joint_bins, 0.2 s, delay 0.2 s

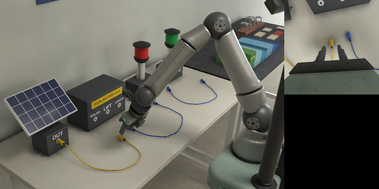R joints -1 28 40 120 -70 38 100, 491 236 64, 45 -5 -89, -12 -99 0, 38. Torso joints 457. Camera -276 1196 900, 51 -71 -48, -80 -60 3

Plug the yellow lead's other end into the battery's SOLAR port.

125 134 123 126 120 126 134 77 128
